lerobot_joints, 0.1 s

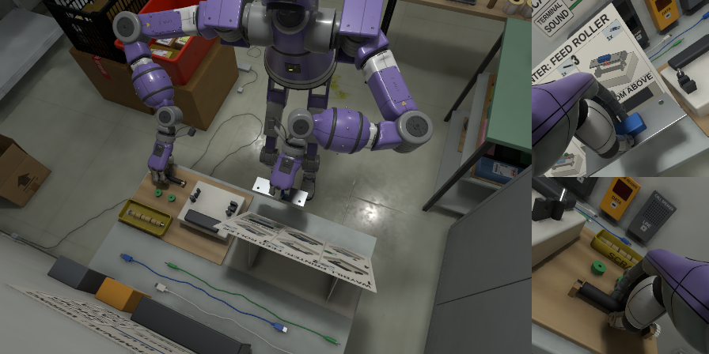R joints 86 85 -100 120 1 -43 98, 448 -374 30, 22 -4 -97, 96 -18 22, 16, tips 15 29 125, 24 60 125, 6 60 125, -10 40 66. L joints 97 38 -78 126 39 -88 73, 478 44 166, 7 -1 -100, -98 18 -7, 18, tips 16 -29 123, 23 -62 125, 7 -62 125, -10 -43 55. Torso joints 430. Base. Camera 887 151 1086, -43 -15 -89, -22 97 -6
{"right_j1.pos": 86.0, "right_j2.pos": 85.2, "right_j3.pos": -100.3, "right_j4.pos": 119.7, "right_j5.pos": 0.6, "right_j6.pos": -42.5, "right_j7.pos": 97.5, "right_grip.pos": 17, "right_thumb_x.pos": 14.9, "right_thumb_y.pos": 28.8, "right_thumb_z.pos": 124.7, "right_index_x.pos": 24.3, "right_index_y.pos": 59.9, "right_index_z.pos": 125.4, "right_middle_x.pos": 6.4, "right_middle_y.pos": 60.0, "right_middle_z.pos": 125.0, "right_ring_x.pos": -10.3, "right_ring_y.pos": 40.5, "right_ring_z.pos": 65.9, "left_j1.pos": 96.9, "left_j2.pos": 38.0, "left_j3.pos": -77.5, "left_j4.pos": 126.4, "left_j5.pos": 38.7, "left_j6.pos": -87.6, "left_j7.pos": 73.0, "left_grip.pos": 19, "left_thumb_x.pos": 16.1, "left_thumb_y.pos": -28.9, "left_thumb_z.pos": 123.5, "left_index_x.pos": 23.1, "left_index_y.pos": -62.3, "left_index_z.pos": 125.2, "left_middle_x.pos": 6.8, "left_middle_y.pos": -61.8, "left_middle_z.pos": 125.0, "left_ring_x.pos": -9.9, "left_ring_y.pos": -43.1, "left_ring_z.pos": 55.2, "t1.pos": 430.4, "forward.pos": 0.0, "left.pos": 0.0, "turn_left.pos": 0.0}

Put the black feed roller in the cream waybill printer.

{"right_j1.pos": 86.0, "right_j2.pos": 85.3, "right_j3.pos": -100.3, "right_j4.pos": 119.6, "right_j5.pos": 0.6, "right_j6.pos": -42.0, "right_j7.pos": 97.2, "right_grip.pos": 0, "right_thumb_x.pos": 15.9, "right_thumb_y.pos": 43.5, "right_thumb_z.pos": 120.7, "right_index_x.pos": 22.7, "right_index_y.pos": 54.8, "right_index_z.pos": 123.4, "right_middle_x.pos": 6.4, "right_middle_y.pos": 55.5, "right_middle_z.pos": 123.1, "right_ring_x.pos": -10.3, "right_ring_y.pos": 40.5, "right_ring_z.pos": 62.9, "left_j1.pos": 96.9, "left_j2.pos": 38.0, "left_j3.pos": -77.5, "left_j4.pos": 126.4, "left_j5.pos": 38.8, "left_j6.pos": -87.6, "left_j7.pos": 73.0, "left_grip.pos": 4, "left_thumb_x.pos": 18.3, "left_thumb_y.pos": -54.2, "left_thumb_z.pos": 114.1, "left_index_x.pos": 21.6, "left_index_y.pos": -49.8, "left_index_z.pos": 120.4, "left_middle_x.pos": 5.7, "left_middle_y.pos": -48.5, "left_middle_z.pos": 118.7, "left_ring_x.pos": -9.9, "left_ring_y.pos": -43.2, "left_ring_z.pos": 55.2, "t1.pos": 430.4, "forward.pos": 0.0, "left.pos": 0.0, "turn_left.pos": 0.0}
